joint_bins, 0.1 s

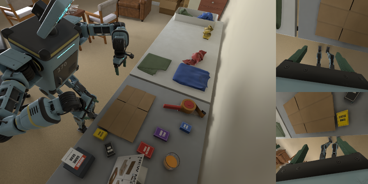R joints 102 65 -70 111 104 -81 51, 465 -261 219, 6 41 -91, -9 -91 -41, 96. L joints 113 30 -79 101 92 -100 65, 483 114 225, 0 -1 -100, -11 -99 1, 95. Torso joints 438. Base. Camera 837 -571 905, -19 60 -78, 94 33 3

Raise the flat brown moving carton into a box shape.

122 123 126 116 125 132 118 130 124 124 125 124 122 132 128 148 128 128 128 128
